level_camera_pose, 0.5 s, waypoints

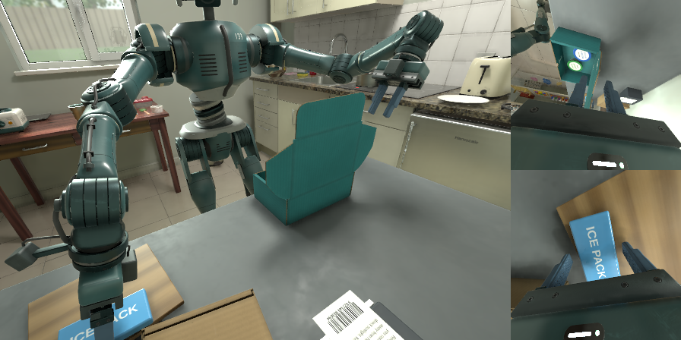R -254 373 210, -18 96 -19, -53 7 84, 92. L 318 161 605, -43 87 -25, 53 2 -85, 32. Base. Camera 1203, -2 47 88, 100 4 0
R437593303482596481447507584092 L579540401457587475553502415032 B500500500

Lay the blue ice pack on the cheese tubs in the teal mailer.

R437593303482596481447507584076
